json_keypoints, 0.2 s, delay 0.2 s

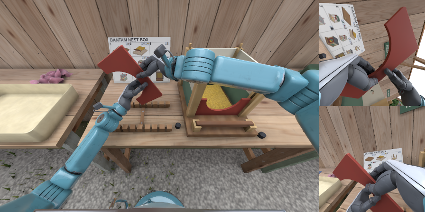R 513 74 274, 7 82 -57, 100 -2 9, 3, tips 16 39 123, 23 58 125, 5 57 125. L 515 59 232, 5 -86 52, -100 -5 2, 3, tips 15 -38 123, 23 -56 124, 6 -57 123. Base. Head 0 48. Camera 153 0 495, 67 0 -74, 0 -100 0
{"right": {"points": [504.2, -23.9, 342.7, 501.2, 74.3, 272.7, 524.4, 73.8, 274.9], "thumb": [15.7, 39.0, 123.1], "index": [23.2, 57.6, 124.9], "middle": [5.3, 57.0, 124.6]}, "left": {"points": [508.2, 161.1, 169.8, 503.0, 57.9, 231.9, 526.2, 59.1, 231.4], "thumb": [14.5, -38.4, 122.8], "index": [22.8, -56.4, 124.5], "middle": [5.7, -56.9, 123.4]}, "base": [0.0, 0.0, 0.000], "head": [0.001, 0.838]}

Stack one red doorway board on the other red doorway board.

{"right": {"points": [504.0, -23.9, 342.6, 502.6, 74.2, 272.8, 522.6, 73.7, 274.7], "thumb": [17.6, 57.8, 114.6], "index": [21.4, 47.3, 121.1], "middle": [5.1, 46.2, 119.5]}, "left": {"points": [508.3, 161.3, 170.1, 501.2, 58.0, 232.3, 528.2, 59.3, 231.6], "thumb": [14.3, -36.3, 123.1], "index": [22.7, -58.9, 124.6], "middle": [5.8, -59.4, 123.5]}, "base": [0.1, -0.2, 0.000]}
